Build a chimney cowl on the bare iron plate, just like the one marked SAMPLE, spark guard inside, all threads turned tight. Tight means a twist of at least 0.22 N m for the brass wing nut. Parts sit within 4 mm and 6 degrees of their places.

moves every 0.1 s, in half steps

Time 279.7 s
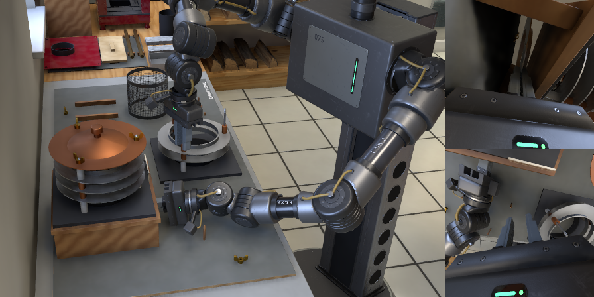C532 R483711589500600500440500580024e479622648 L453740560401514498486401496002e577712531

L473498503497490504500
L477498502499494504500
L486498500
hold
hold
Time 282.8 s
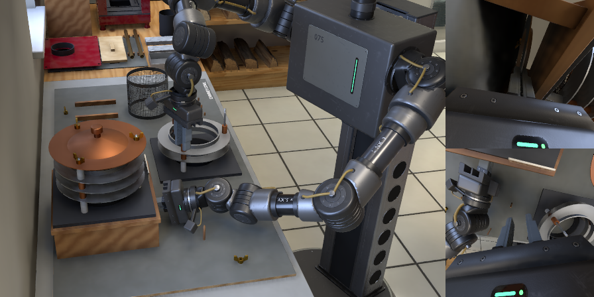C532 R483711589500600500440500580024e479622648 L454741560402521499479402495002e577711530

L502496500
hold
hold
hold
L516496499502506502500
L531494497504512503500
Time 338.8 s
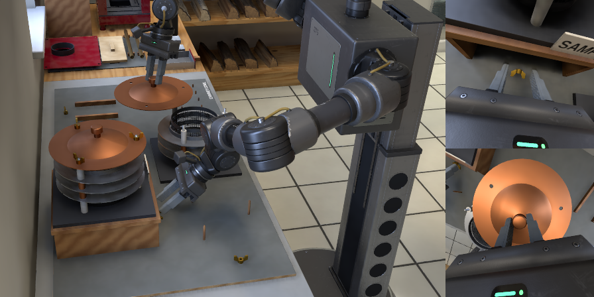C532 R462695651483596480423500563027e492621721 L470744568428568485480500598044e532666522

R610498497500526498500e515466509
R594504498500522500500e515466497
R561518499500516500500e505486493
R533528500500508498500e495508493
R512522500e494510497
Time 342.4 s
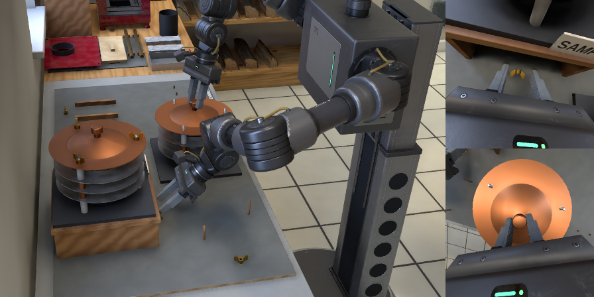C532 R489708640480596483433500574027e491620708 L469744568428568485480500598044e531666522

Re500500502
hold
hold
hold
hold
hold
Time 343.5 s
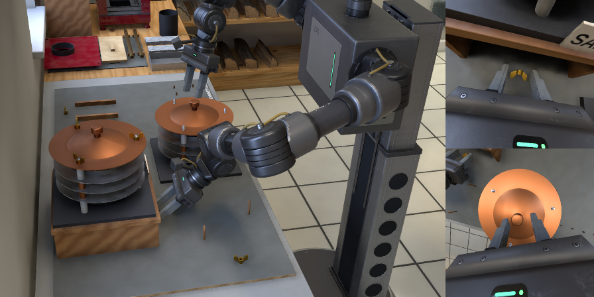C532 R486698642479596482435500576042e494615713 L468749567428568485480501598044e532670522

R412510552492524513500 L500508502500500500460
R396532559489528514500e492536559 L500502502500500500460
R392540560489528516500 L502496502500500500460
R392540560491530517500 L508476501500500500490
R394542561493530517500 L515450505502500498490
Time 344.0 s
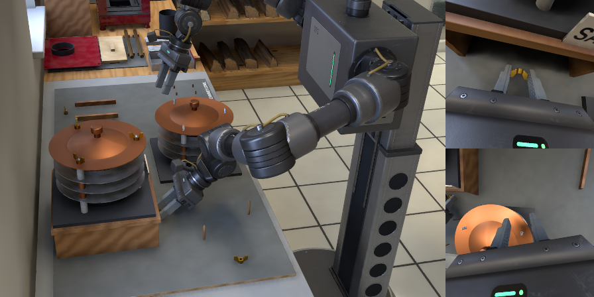C532 R461704656464591481454500589038e492624726 L468749568428568485480501598033e532670522

R394540561493530519500 L522418514503494492490e477440524
R392542560492530521500 L526396525505488483500e456398551
R392542562492530521500 L520384534507478471500e451342585
R394542563495530519500 L514386537509470459500e467314598
R394540561497528520500 L510386538512466453500e489320598
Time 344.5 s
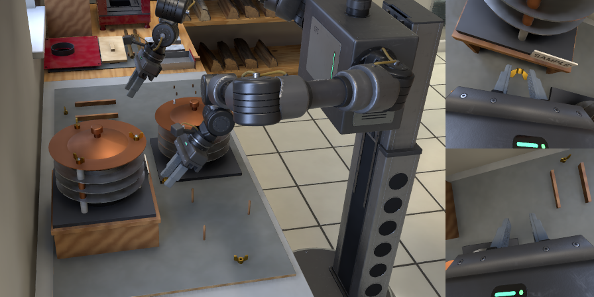C532 R435715671446583488478500598038e490636734 L473725574443580482468499595033e525641534

R392540558499528520500 L511390541517466452500e510346583
R392540558499530520500 L511404543522466453500e515388568
R392540558498530522500 L510418544526466454500e512422557
R392540558500530522500 L508438544528466456500e504458545
R390542558500530520500 L508452546530466458500e499478540
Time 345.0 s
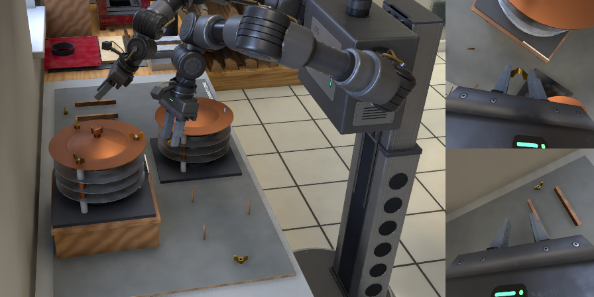C532 R408725686432573503504500600038e487648731 L476703584483598488442500581033e527616551

R393540556500528520500 L508470546533468461500e492494531
R395540557502528521500 L508482544535468463500e488510520
R402540550505526519500 L509492542534468467500
R411542545505524517500 L507498540536470470500
R434542531503518515500 L507500540537470472500
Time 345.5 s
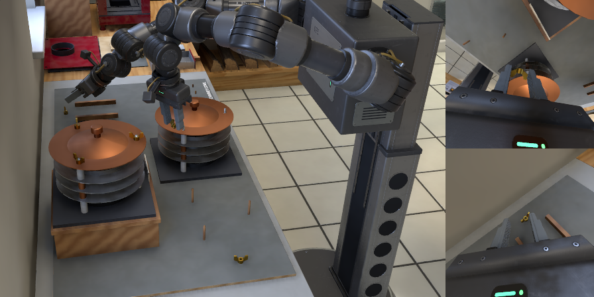C532 R383736700425562521527500596038e484665714 L478699596513598516422500562033e524619554

R460542519502512511500 L509502542539468472500
R483530505 L511504543541468475500
L511506543545468477500
L511508543546468480500
L509508542548468482500
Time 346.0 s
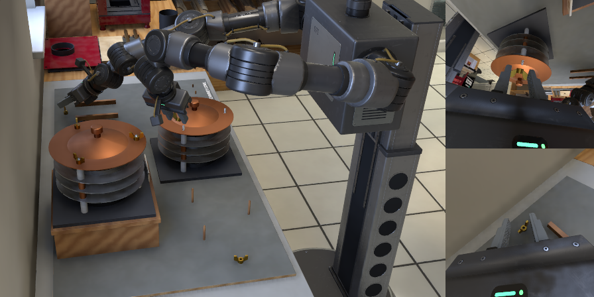C532 R377742703423559526532500595038e485675704 L480700607523581555408500539033e523636541

L509510542547466484500
L509512542549466488500
L509516542548468490500
L509520540548468494500
L507526532537474496500
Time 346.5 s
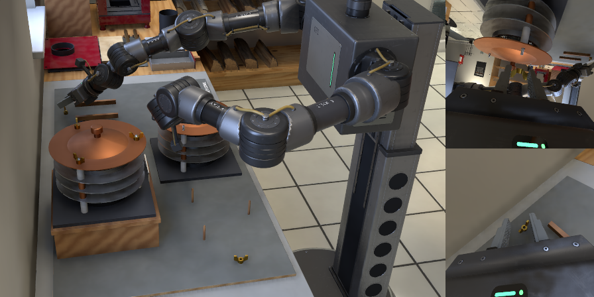C532 R377742703423559526532500595038e485675704 L482704617510550586401500512033e531667523

L504534521525482498500
L502526511512492500500
L501514504
hold
hold
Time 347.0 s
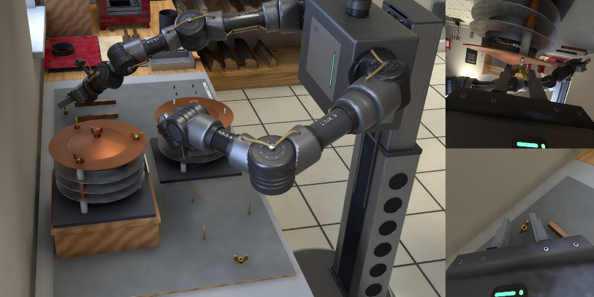C532 R377742703423559526532500595038e485675704 L482709620503539592400500503033e535678520

L501504496
L502506490
hold
L501502496
L500508500
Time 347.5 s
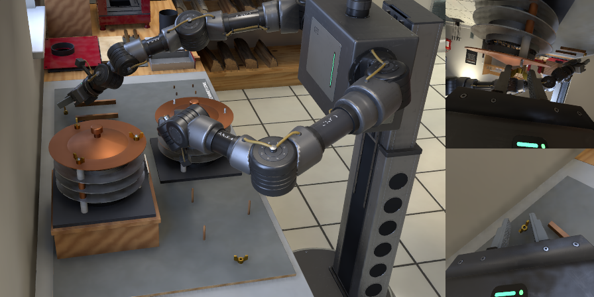C532 R377742703423559526532500595038e485675704 L482710618503540592400500504033e535679520

L500514500
hold
hold
L502500500
hold
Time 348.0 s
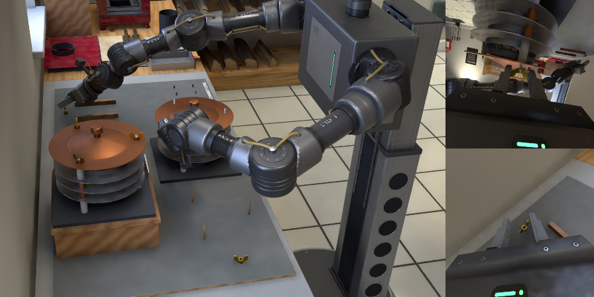C532 R377742703423559526532500595038e485675704 L482711618503540592400500504033e535680520

hold
L500506500
L500512500502500500512
hold
L500504500500500500500
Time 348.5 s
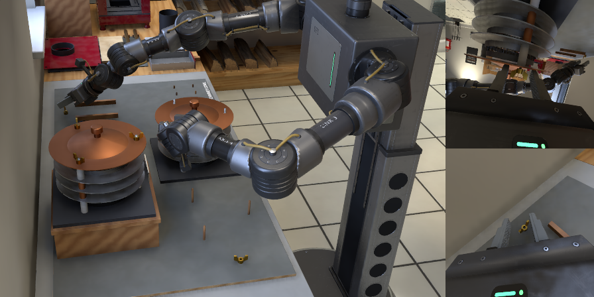C532 R377742703423559526532500595038e485675704 L482713618503539592400500504042e536681520

hold
L500500502496500499500
L500492502486500500500
L502482500471500501500
L502470500453500502500
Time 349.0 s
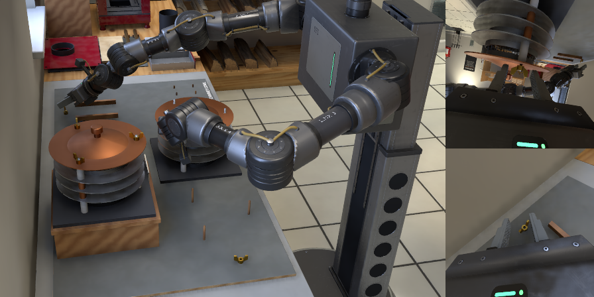C532 R377742703423559526532500595038e485675704 L482711618503551586400500503045e534676521

L504466503438500503493
L508478510428502504500
R500500502 L516494515424500503500
L519502518422500503500e448374621
L518504515429500502500e462368633
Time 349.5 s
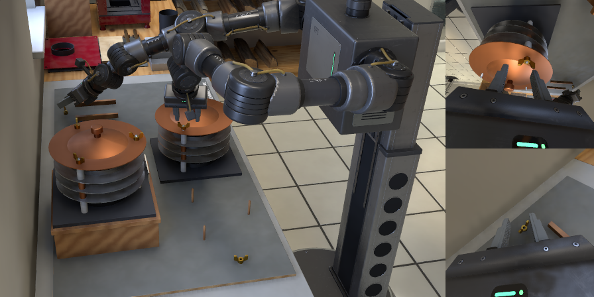C532 R377742703423559526532500595038e485675704 L485708621502591541400500504044e521647539

L513502508451500502500e481404598
L506500503
hold
hold
hold
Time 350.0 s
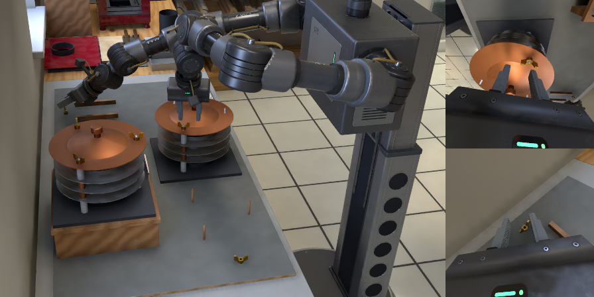C532 R377742702423559526532500595038e485675704 L486708621501596527400500503038e519635552

hold
hold
hold
hold
hold
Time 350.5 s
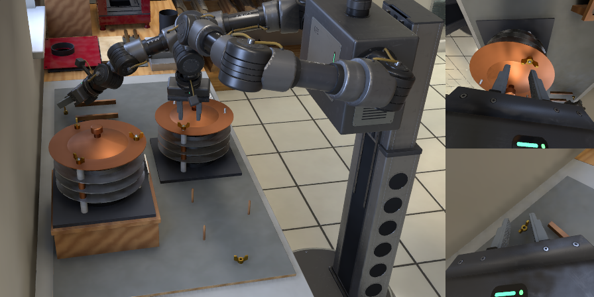C532 R377742703423559526532500595038e485675704 L486708622501596527400500504038e519635552

hold
L509502508473500501500e499448563
L514506513451500502500e500414628
L512512514455500502500e501434624
L509520508473500501500
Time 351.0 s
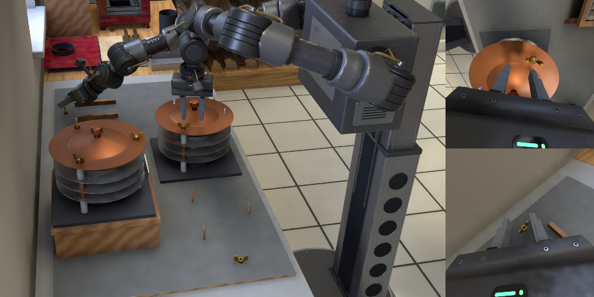C532 R377742703423559526532500595038e485675704 L489710624500600503400500503038e519624569

L516518493489506502500
L524510478496510501500
L524502466500512500500
L515498458500514500500
L498498453500514500500
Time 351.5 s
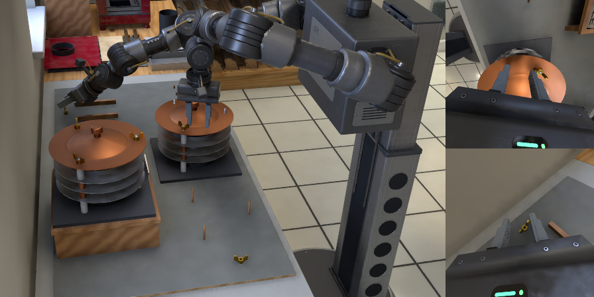C532 R377742703423559526532500595038e485675704 L493712618500600500401500513038e519623566

L486498451500512500500
L472500461500512500500
L465500480500514500500
L463500502498514500500
L467500516498512500500
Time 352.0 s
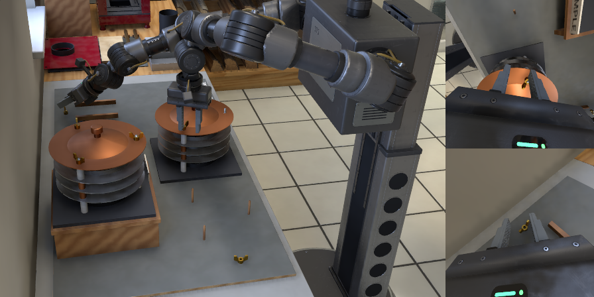C532 R377742703423559526532500595038e485675704 L486712612500600500403500525037e520623564

L476500530500512500500
L491500539500512500500
L508500544500514502500
L521498542500514502500
L534498528502514500500
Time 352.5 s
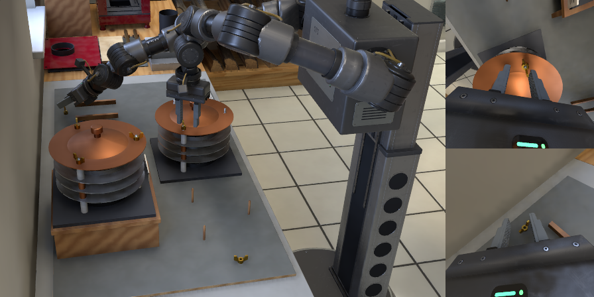C532 R377742703423559526532500595038e485675704 L486712621500600499406500535038e519623572

R502498502 L537500509502514500500
R500498498 L535500486502514500500e506488475
L529500473500512500500
L515500460500512498500
L500500453500512498500
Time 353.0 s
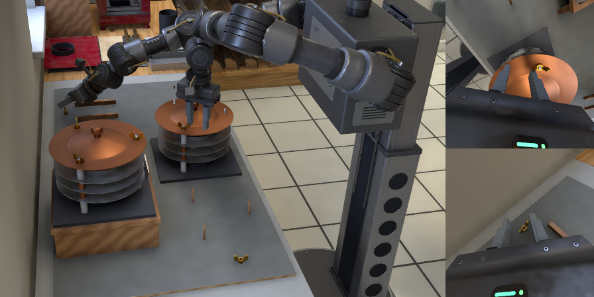C532 R377742703423559526532500595038e485675704 L492712616499600500411499546038e520621566

L482500452500512498500
L469500456498512500500
L462500473498514500500
L460498495500514500500
L465498516500512500500
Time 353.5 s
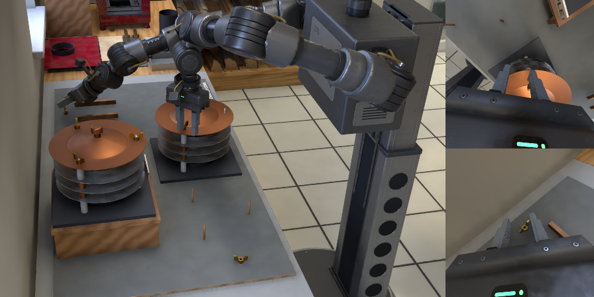C532 R377742703423559526532500595038e485675704 L485712610501600500417500556037e521621563

L473500528500512502500
L490500535500512502500
L507500540500514502500
L524500539500514500500
R502500502 L535500534500514500500
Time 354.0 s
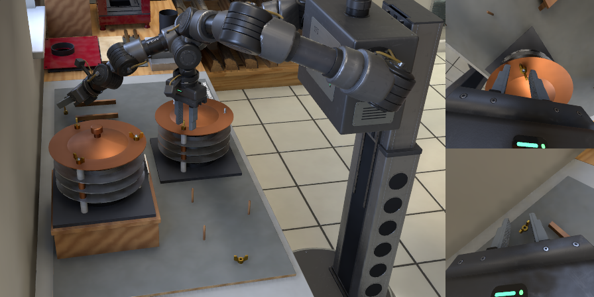C532 R377742703423559526532500595038e485675704 L485712618500600500424500565038e519621571

L538498515500514500500
R502500500 L536498492500512500500e510484477
L529500473502512500500
L519500463500512500500
L501500458500514498500
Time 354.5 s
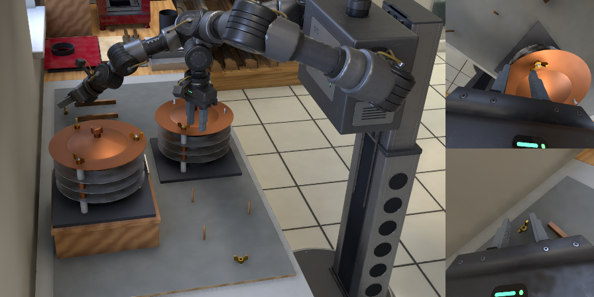C532 R377742703423559526532500595038e485675704 L492712615499600500432500573038e521619566

L481500458500514498500e503504472
L464500463500512500500e499510484
L456500472498512500500
L457500490498512500500
L463500512500512500500
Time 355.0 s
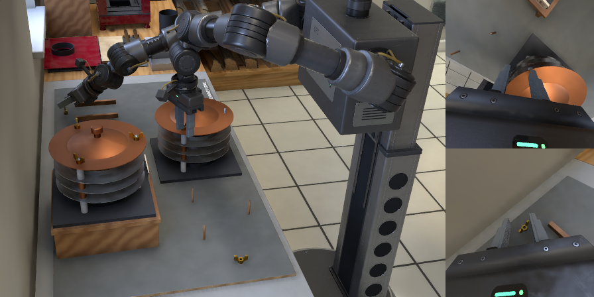C532 R377742703423559526532500595038e485675704 L483712609501600500441501581038e521620564

L473500526500512502500
L482500533500512502500
L502500537500514502500
R500500502 L520500536500514502500
L538498529502514500500
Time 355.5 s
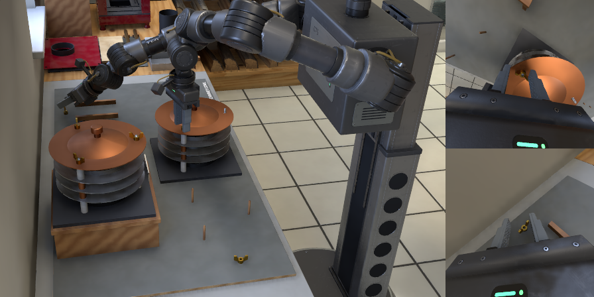C532 R377742703423559526532500595038e485675704 L482712616500600499451500587038e520620571

L546498518502514500500
R500498498 L541498497500512500500
L530500479500512500500
R501500496 L516500466500512498500
L505500460500514498500
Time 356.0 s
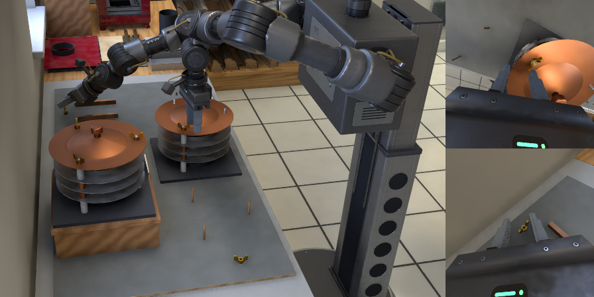C532 R377742703423559526532500595038e485676704 L490712614500600500461500592039e521619566

L487500461498514500500
L467500466498512500500
L453500478500512500500
L449500489500512500500
L456500507500512502500
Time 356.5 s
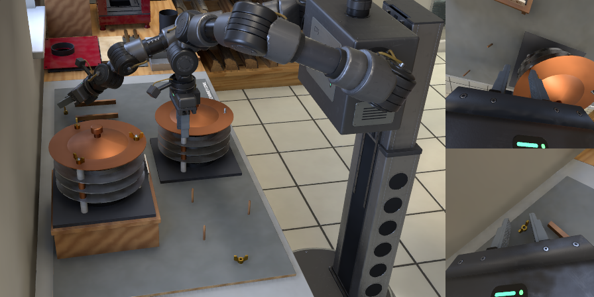C532 R377742703423559526532500595038e485675704 L481712608500600500472500596038e521619565

L470500523500514502500
L486498536500514502500
L497498540500512500500
R500500502 L514500535500512500500
L528500525500512500500e505488507
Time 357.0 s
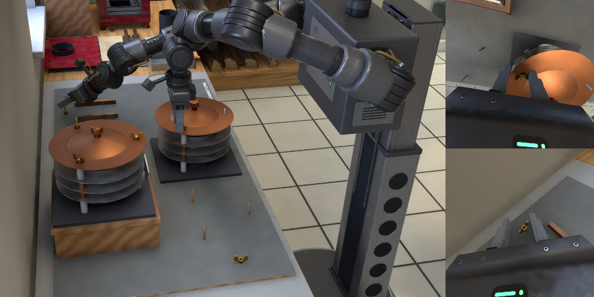C532 R377742703423559526532500595038e485675704 L480712616500600500483501598038e520620573

L526500515
L515498505500504500500
hold
hold
hold
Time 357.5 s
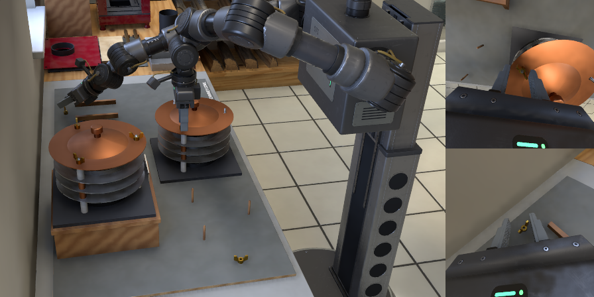C532 R377742703423559526532500595038e485675704 L482712617500600499485501599038e521618573

L501500504500458500500
L500502510500418500500
L499502508500396500500
L499502504500402500484
L500506500500434500500
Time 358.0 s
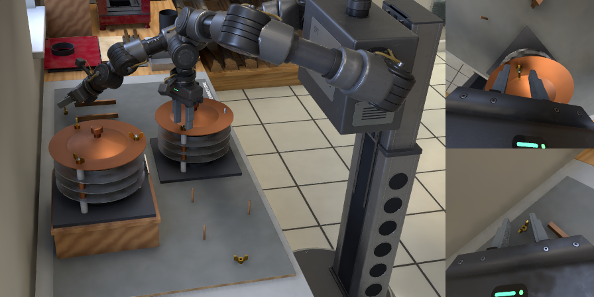C532 R377742703423559526532500595038e485675704 L482712618500600500426500568033e519623572

L502512500
L502512500
L500512502500500500478
L500508500
hold
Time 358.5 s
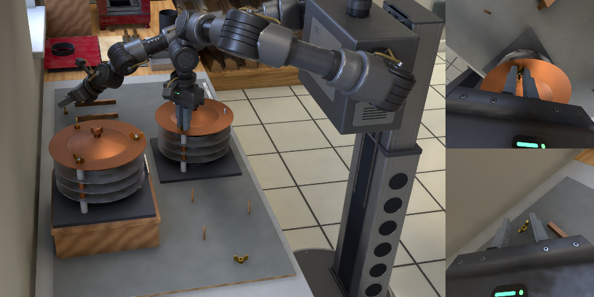C532 R377742703423559526532500595038e485675704 L482714618500600500422500563013e518626572

hold
L500506500500508500500
L500506500500548500500e505486505
L500506500500590500500
L500504500500614500500
L500504500500618500500
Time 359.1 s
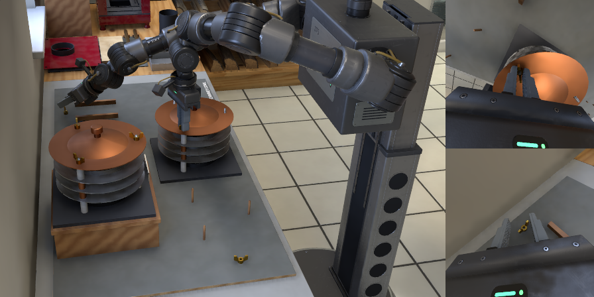C532 R377742703423559526532500595038e485675704 L482714618500600500461500592012e519622573

L500504500500622500500
L500504500500622500500e511472520
L500504500500622500500
L500504500500622500500
L500504500500622500500
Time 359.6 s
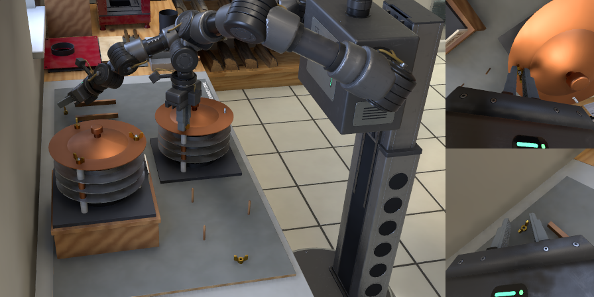C532 R377742703423559526532500595038e485675704 L482714618500600500559500581012e522616577

L500504500500622500500e506488513
L500504500498622500500e501498504
L500504500498614500500e498504500
L500504500500578498500
hold
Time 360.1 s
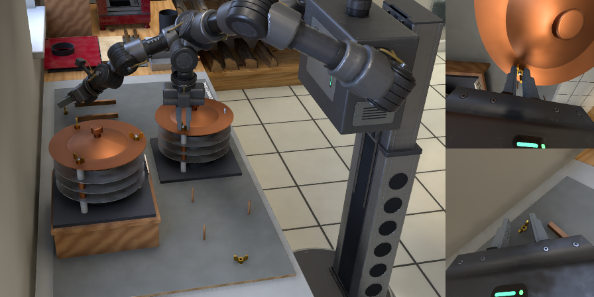C532 R377742703423559526532500595038e485675704 L482714618500600500600500503013e522614578

hold
hold
R500516500 L500502500500504500510
R502532500 L500500500500504500512
R502540502 L500480500
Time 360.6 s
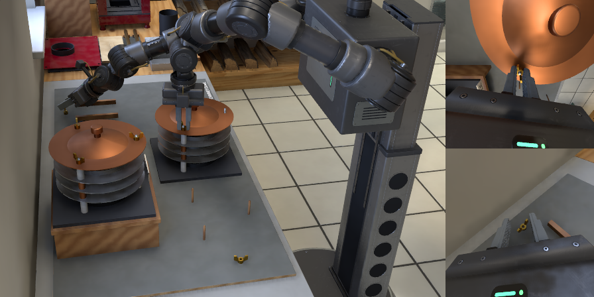C532 R378745703424559526532500595038e485678702 L482714618500600500600500500015e522614578

R502534502 L503462494500502500500
R504522501 L514468468500486500500
R502508500500500500462 L527490438500468500514
L538516413500456500500
R501496496 L542530398500448500500
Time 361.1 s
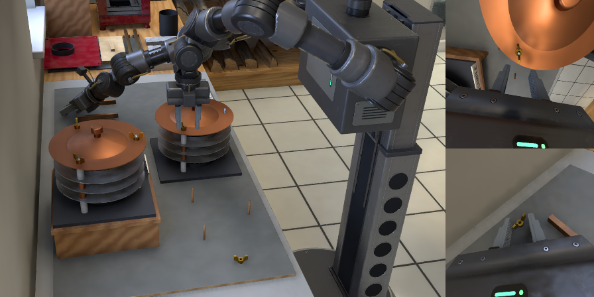C532 R378750704424559526532500595026e487684698 L487710608500600500599500517039e525611567

R505478497500498500500 L545536394500446500500
R513458496500494500500 L545534396500446500500
R530452491500486500500 L540530412498452500500
R547458484500478500500 L536526425498460500500
R554462479500474500500 L530524432500464500500e519530428
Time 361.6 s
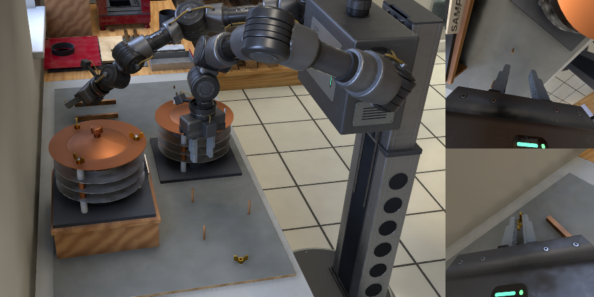C532 R383742701421559520524500597012e484669717 L497719584500600500582500557039e530615543

R570462472500466500500 L532528422500460500500e527534415
R590458459500456498500e526438618 L539534407500452500500e536536411
R608456454498448498500e539456627 L545536396500446500500e546548400
R612452453498446500500e546466620 L547536395500444500500e554554398
R610452454498446500500 L547534395500446500500e564552404
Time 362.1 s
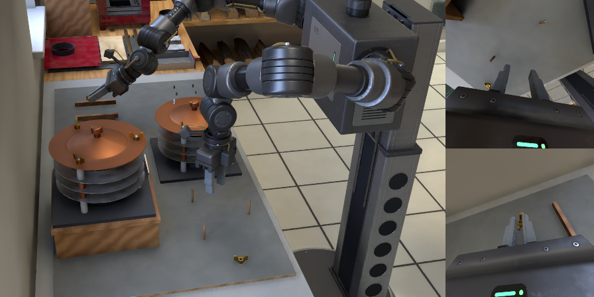C532 R405731692420559490488500599012e491656744 L506727562500600500552500585039e540626520

R610454452500446500500 L545536394498446500500e569556409
R608456452500446500500e549492582 L545538394498446500500
R608456450500446500500 L545538394500444500500
R608454452498446500500 L542538402500448500500
R608454454498446500500 L538538413500454500500e571548445
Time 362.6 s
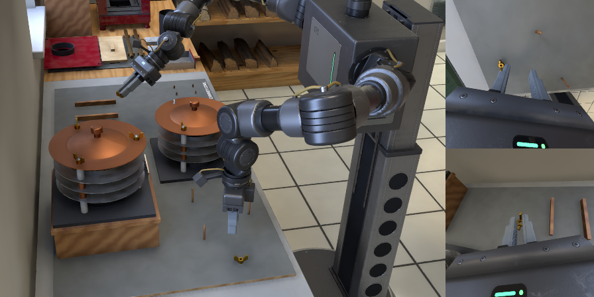C532 R432719680432559456445500584012e503651763 L517736535500600500507500600039e558638500

R610454452500444500500 L528542434498466500500e549550462
R608456452500446498500 L517542460498480500500e524536482
R608456452500446498500 L507530483e507520493
R606456454500446498500 L501514496500496500500
R597462458498450500500
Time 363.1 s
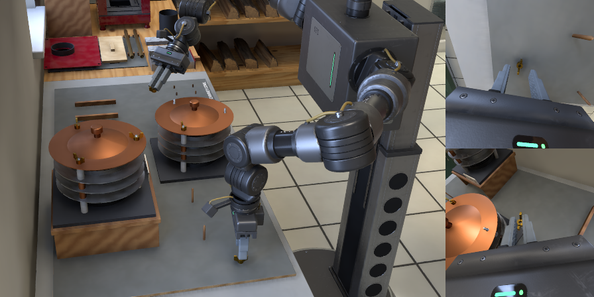C532 R459708668459559431414500551012e510647771 L522744526500600500490500599039e565646494

R583472466498458500500 L500500500
R559492474500470500500
R538514482500480500500
R518520491
hold
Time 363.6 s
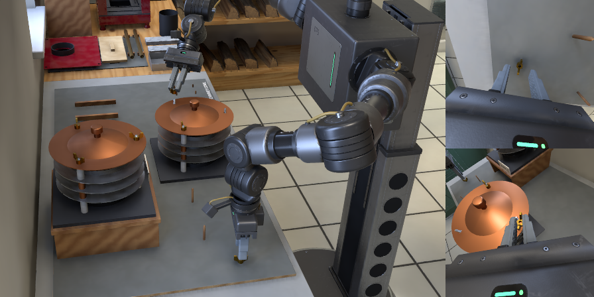C532 R473707662476559423405500530012e511647772 L522744526500600500489500599039e565646494

hold
hold
hold
R500502488
R502504476e481490478
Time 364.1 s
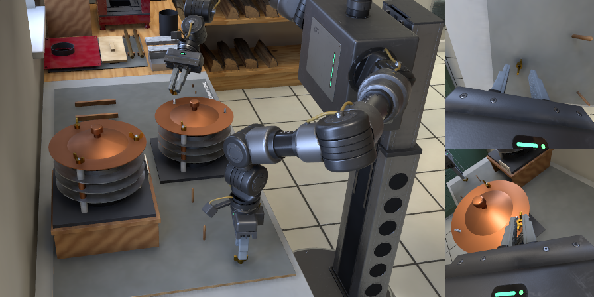C532 R473708662476558423404500530012e510647771 L522744526500600500490500599039e565646494

R503506470e478492476
R503504472
R501502482
R501500494
R500506500
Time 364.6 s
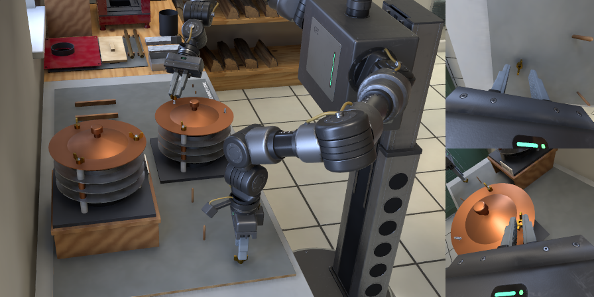C532 R473709656476559423404500530012e506646767 L522744526500600500490500599039e565646494

R500512502
R500512500
L500500500
hold
hold
R498508500
